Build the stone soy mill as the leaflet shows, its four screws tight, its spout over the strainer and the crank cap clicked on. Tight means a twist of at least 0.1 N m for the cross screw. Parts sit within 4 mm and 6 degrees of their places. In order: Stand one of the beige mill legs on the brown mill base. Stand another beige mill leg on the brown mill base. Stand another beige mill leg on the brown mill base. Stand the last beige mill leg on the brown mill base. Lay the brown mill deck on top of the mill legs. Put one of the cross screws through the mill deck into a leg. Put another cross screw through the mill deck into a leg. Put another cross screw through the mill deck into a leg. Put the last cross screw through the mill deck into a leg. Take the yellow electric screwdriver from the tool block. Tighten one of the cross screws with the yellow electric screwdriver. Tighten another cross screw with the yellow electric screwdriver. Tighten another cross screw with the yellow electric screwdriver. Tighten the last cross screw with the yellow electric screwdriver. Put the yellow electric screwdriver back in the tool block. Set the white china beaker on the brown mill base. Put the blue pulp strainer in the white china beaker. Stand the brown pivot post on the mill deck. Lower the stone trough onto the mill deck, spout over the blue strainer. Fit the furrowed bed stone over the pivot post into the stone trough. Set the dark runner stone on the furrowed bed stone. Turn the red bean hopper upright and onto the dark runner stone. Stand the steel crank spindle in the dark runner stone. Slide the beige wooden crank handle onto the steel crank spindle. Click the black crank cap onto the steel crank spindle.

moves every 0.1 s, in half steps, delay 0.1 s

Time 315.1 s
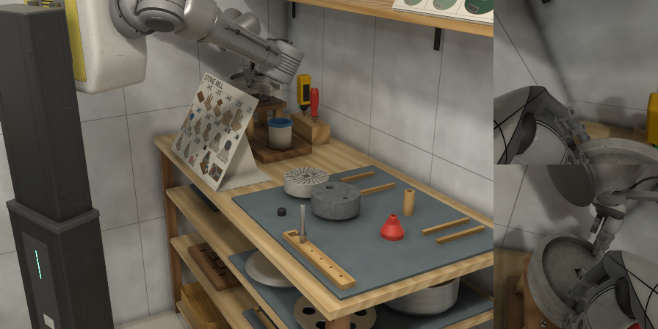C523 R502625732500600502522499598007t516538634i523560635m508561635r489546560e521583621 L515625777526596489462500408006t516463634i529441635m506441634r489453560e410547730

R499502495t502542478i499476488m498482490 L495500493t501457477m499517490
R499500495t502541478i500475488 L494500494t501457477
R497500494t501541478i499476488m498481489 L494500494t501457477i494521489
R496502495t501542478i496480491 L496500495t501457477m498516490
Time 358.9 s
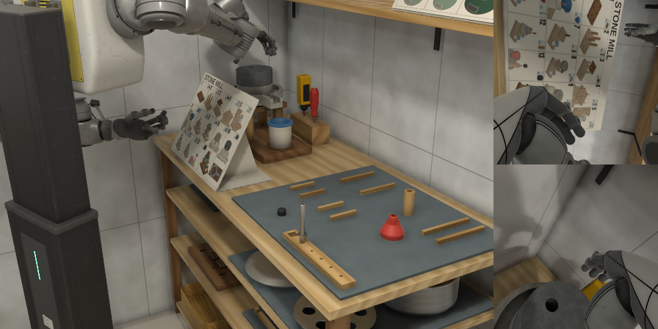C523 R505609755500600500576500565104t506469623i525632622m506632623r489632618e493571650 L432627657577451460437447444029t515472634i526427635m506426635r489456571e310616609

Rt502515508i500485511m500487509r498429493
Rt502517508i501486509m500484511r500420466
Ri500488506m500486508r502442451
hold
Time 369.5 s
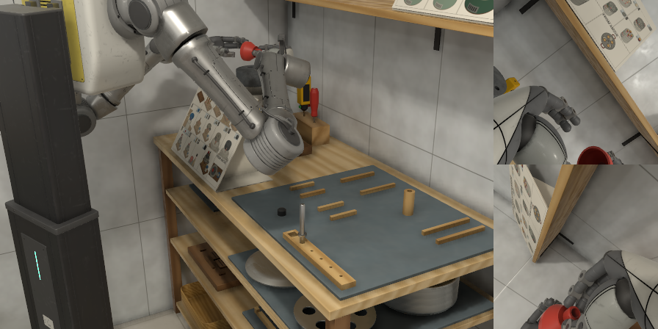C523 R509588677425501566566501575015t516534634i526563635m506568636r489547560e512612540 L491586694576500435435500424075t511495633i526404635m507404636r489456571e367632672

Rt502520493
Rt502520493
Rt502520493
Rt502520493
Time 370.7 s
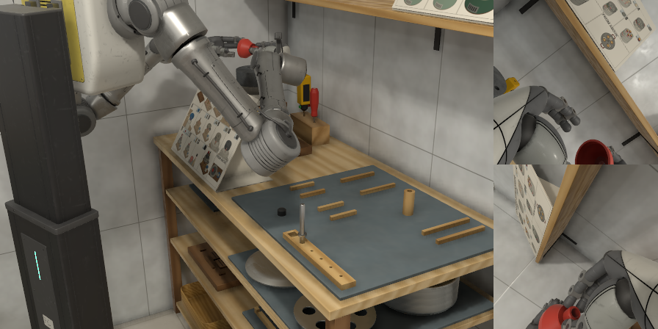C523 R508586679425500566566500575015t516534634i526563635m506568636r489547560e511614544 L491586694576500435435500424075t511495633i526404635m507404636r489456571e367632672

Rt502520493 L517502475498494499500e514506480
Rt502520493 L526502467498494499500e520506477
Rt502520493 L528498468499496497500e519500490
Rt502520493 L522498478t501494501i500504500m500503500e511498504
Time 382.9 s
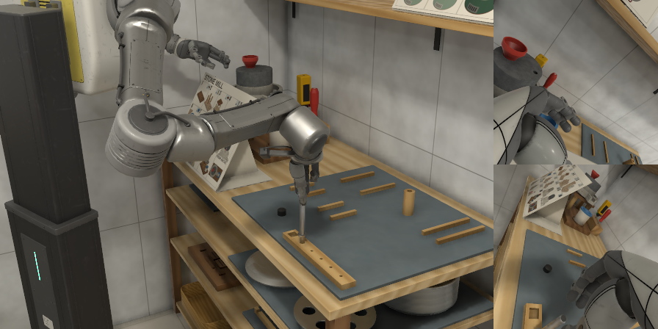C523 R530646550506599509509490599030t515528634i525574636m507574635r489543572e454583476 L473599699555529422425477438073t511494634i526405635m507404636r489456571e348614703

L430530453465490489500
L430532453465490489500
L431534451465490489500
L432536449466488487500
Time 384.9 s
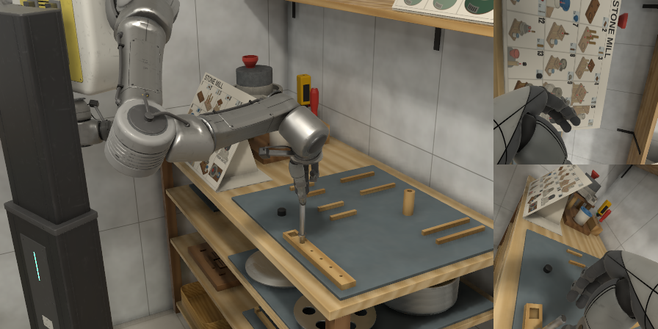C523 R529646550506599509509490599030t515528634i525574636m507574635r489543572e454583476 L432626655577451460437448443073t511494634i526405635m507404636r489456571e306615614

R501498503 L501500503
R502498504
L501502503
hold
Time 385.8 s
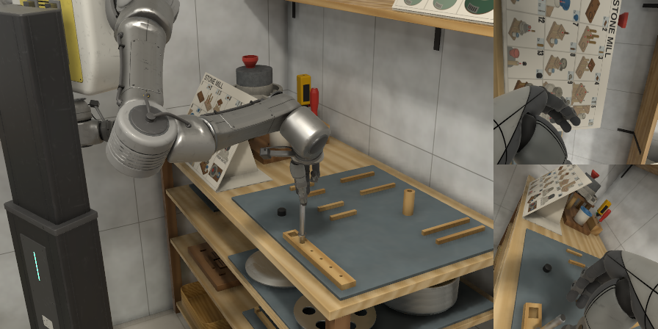C523 R530648550506599509509490599030t515528634i525574636m507574635r489543572e455585477 L433627655577451460437448443073t511494634i526405635m507404636r489456571e306615614

R499536502t500502500i500498500m500498500
R499534502t501506500i500495500m500495500
R498526503i500495500m500495500
R498516503t501505500i500494500m500495500
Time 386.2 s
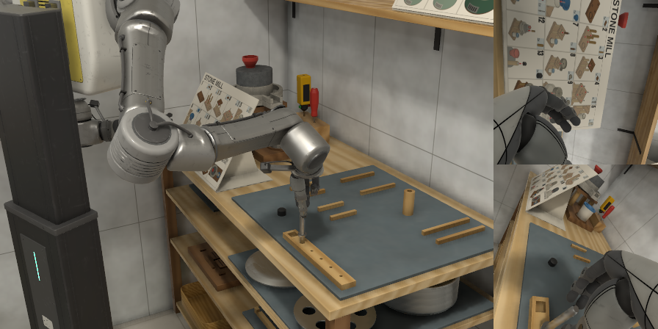C523 R530655550506599510509490599026t515530634i525572636m507572635r489543572e455588478 L433627655577451460437448443073t511494634i526405635m507404636r489456571e306615614

R499506502t501505500i500494500m500495500
Rt501504500i500494500m500495500
Rt501504500i500494500m500494500
Rt501504500i500494500m500494500
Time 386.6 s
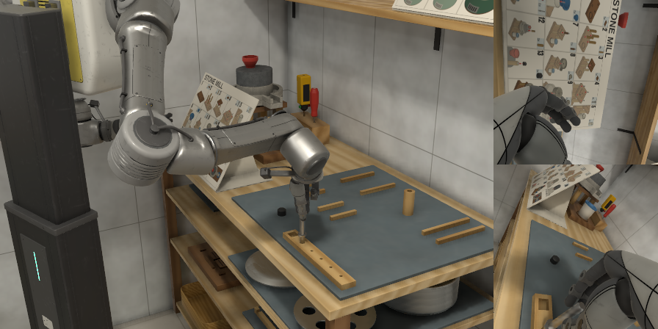C523 R530657551506599509509490599011t516537634i526564636m507565636r489543572e455589479 L433627655577451460437448443073t511494634i526405635m507404636r489456571e306615614

Rt501504500i500494500m500494500
Rt500502500m500494500
Rt500503499m499498499
Rt501509497i499496498m499497498r500500498
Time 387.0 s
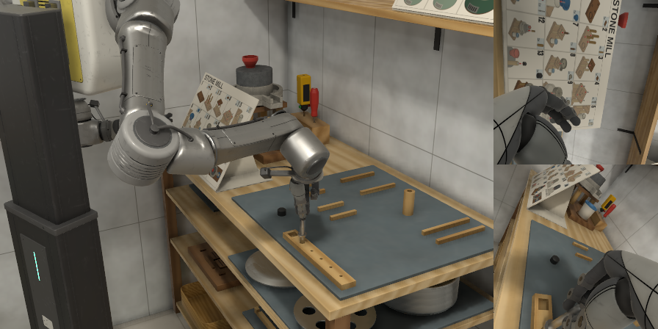C523 R530657551506599509509490599005t516538635i526559636m507559636r489543572e455589479 L433627655577451460437448443073t511494634i526405635m507404636r489456571e306615614

Rt502515495i498494497m499496497r500500497
Rt502516495i498493497m500494497r500500497
Rt501515495i498492497r500500497
Rt501514496i498491497r500500497
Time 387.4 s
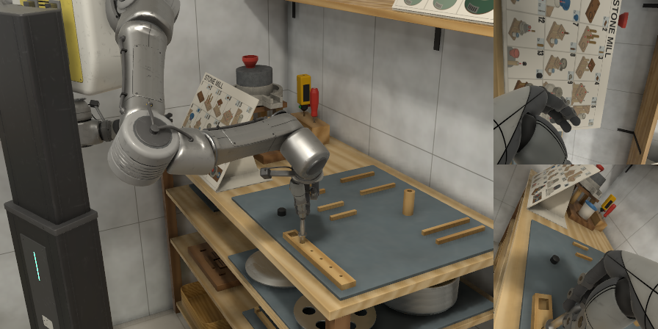C523 R530657550506599509509490599002t517541634i526559636m507559635r489543569e455589479 L433627655577451460437448443073t511494634i526405635m507404636r489456571e306615614

Rt501513496m499493497r500500497
Rt501513496r500500497
R498496503t501514495r500501497
Rt501514495m500494497r500501497
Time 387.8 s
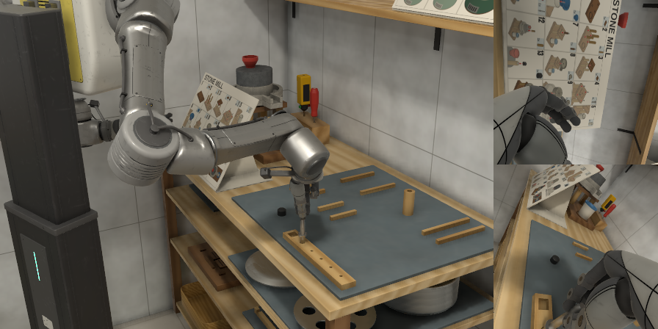C523 R530657550506599509509490599001t517541634i526559636m506558635r489543565e455589479 L433627655577451460437448443073t511494634i526405635m507404636r489456571e306615614

Rt501514495m500495497r500501497
Rt500513495
Rt500513495r500501498
R499486502t500513495
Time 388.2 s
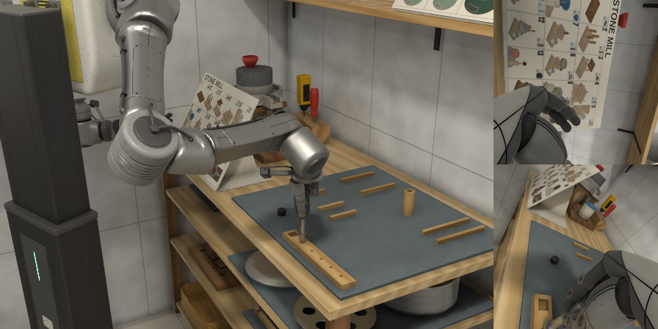C523 R530657551506599509509490599001t517541634i526559636m506557635r489545562e455589479 L433627655577451460437448443073t511494634i526405635m507404636r489456571e306615614

R500464504t500513495m500496498r500502499
R510446519t500513495
R525442545t500513495
R539446569t500513496e565512515
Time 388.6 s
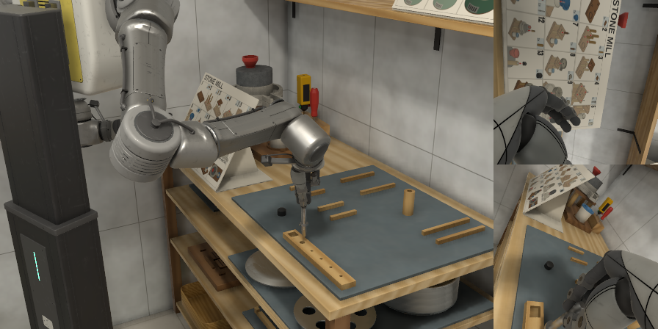C523 R531649553506599509509490599001t517541634i526559636m506557635r489547560e456586477 L433627655577451460437448443073t511494634i526405635m507404636r489456571e306615614

R545452586499498502500t500513496i498490496e580522526
R544456595500498500500t500513496e586526536
R539458599t499513495
R536460602t499513495
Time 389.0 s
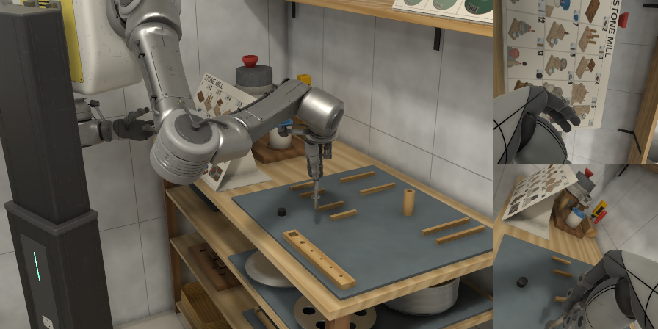C523 R542639574506599509508491599001t517541634i527558636m506557635r489547560e476591484 L433627655577451460437448443073t511494634i526405635m507404636r489456571e306615614

R530462603t499513495
R524464606t499513495
R518466608t499513495e576530568
R512466607t499513495e571530573
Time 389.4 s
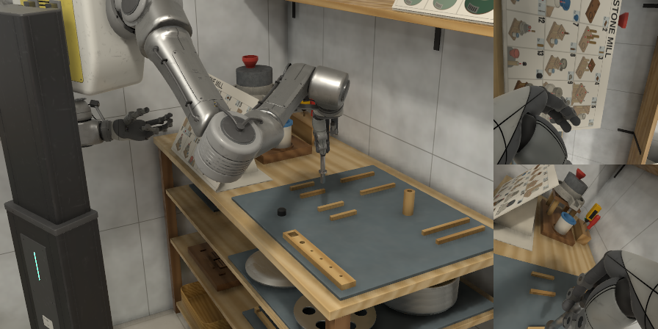C523 R547633593506599509508491599001t517541634i527558636m506557635r489547560e490595493 L433627655577451460437448443073t511494634i526405635m507404636r489456571e306615614

R505464607t499513496e566528578
R498464607t499513496e561526582
R492466609501502498500t499513496
R486466608t499513495
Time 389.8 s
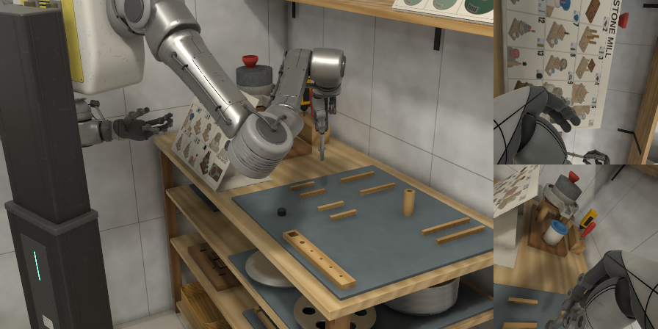C523 R548626615506599509508491599001t517541634i527558636m506557635r489547560e505600509 L433627655577451460437448443073t511494634i526405635m507404636r489456571e306615614

R480464606503502499500t499513495i497491496
R475464606503504499500t499513495
R470464603t499513495
R466464603500504500500t499513496m500497499e530518608
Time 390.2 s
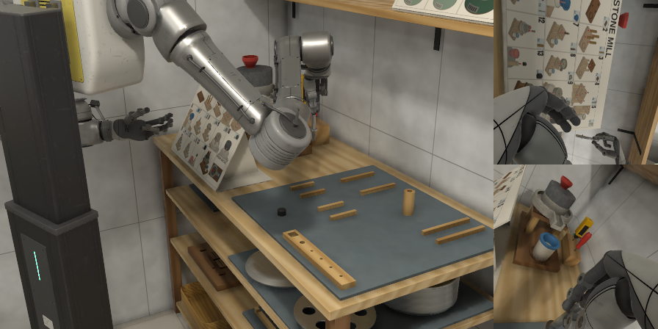C523 R545619638506599509511491599001t517541634i527558635m506557635r489547560e515605529 L433627655577451460437448443073t511494634i526405635m507404636r489456571e306615614

R462464601t499513496e524516611
R460464601503504499500t499513496
R458466600503504499500t498513495i497490496
R454466598501506498500t498513495
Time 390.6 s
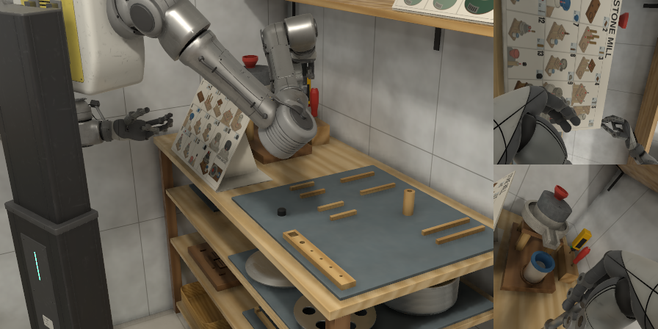C523 R537613659506599509514491599001t517541634i527559635m506558635r489547560e521607552 L433627655577451460437448443073t511494634i526405635m507404636r489456571e306615614

R455464597500506500500t498513495
R454464598502506501500t498513496
R456464599503506499500t498513496
R454466598501506498500t498513496
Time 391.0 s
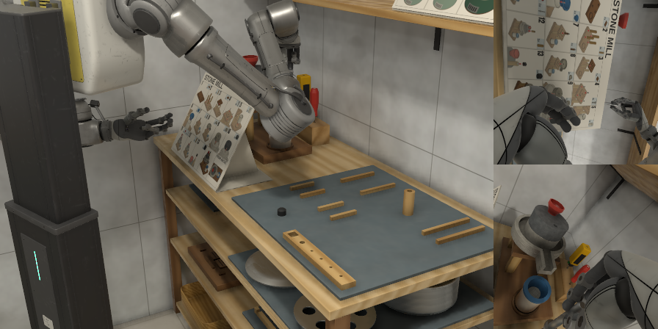C523 R528605683506599508519491598001t517541634i526559635m506558635r489547560e522606581 L433627655577451460437448443073t511494634i526405635m507404636r489456571e306615614

R456466599501506498500t498513495
R459466599501506498500t498513495
R462466598502506501500t498513495m500496498
R463466599502506501500t498513496
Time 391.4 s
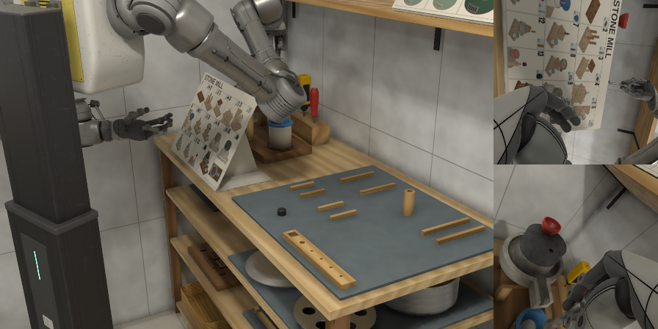C523 R520599702507599508522491597001t517541634i526559635m506558635r489547560e520601599 L433627655577451460437448443073t511494634i526405635m507404636r489456571e306615614

R465466600503506499500t498513496
R469466602501506498500t498513495
R474468605503508499500t498513495
R480474602503508499500t498513495
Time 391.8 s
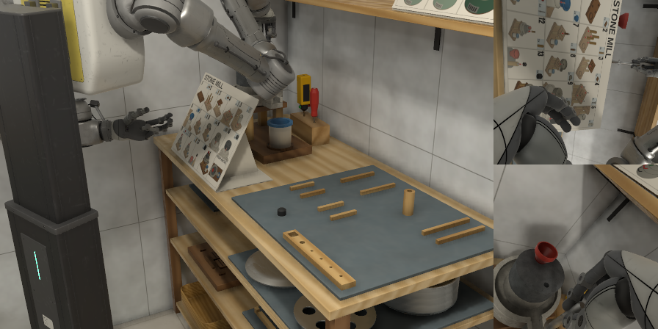C523 R513593724507600507527492596001t517541634i526559635m506558635r489547560e515592619 L433627655577451460437448443073t511494634i526405635m507404636r489456571e306615614

R486480596503506499500t497513495e483432569
R492490578503504499500t497513495i497489496e497434549
R500504551503504499500t497513495e504454525
R502510524t497513496e506476510
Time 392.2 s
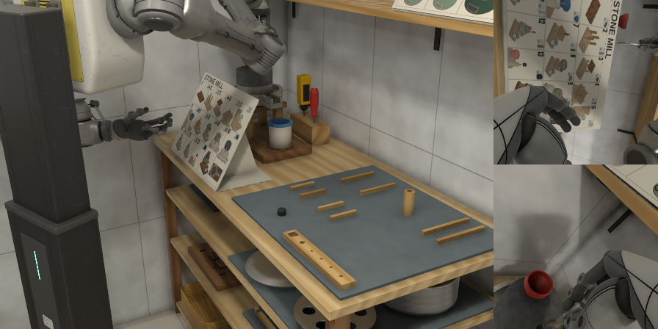C523 R510590743508600506531492595001t517541634i527558636m506558635r489547560e510579635 L432627655577450460437448443073t511494634i526405635m507404636r489456571e306615614

R503506506t497513496
R504500498t497513495
Rt497513495 L499498497
R500498496503500499500t497513495
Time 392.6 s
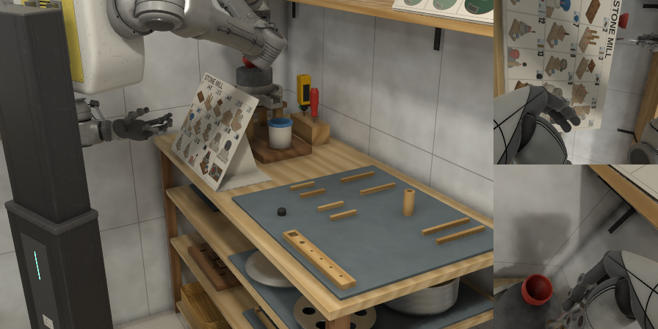C523 R511591745508599507532491594001t517541634i527558636m506558635r489547560e511575636 L433627655577451460437448443073t511494634i526405635m507404636r489456571e306615614

Rt497513495
Rt497513495
R500500496t497513495
R501504494502500501500t497513495
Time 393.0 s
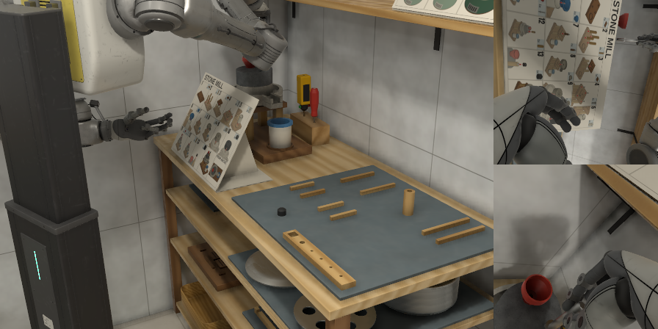C523 R511592745508599508532490594001t517541634i527558636m506558635r489547560e511576636 L433627655577451460437448443073t511494634i526405635m507404636r489456571e306615614

R502506492t497513495
R501506494t497513495
R500504496t497513496
Rt497513496
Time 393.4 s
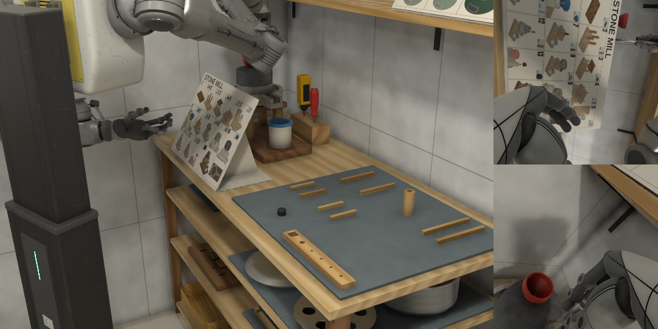C523 R511593745508599509532489594001t517541634i527558636m506557635r489547560e511577635 L433627655577451460437448443073t511494634i526405635m507404636r489456571e306615614

Rt497513496
Rt497513495
Rt497513495
Rt497513495
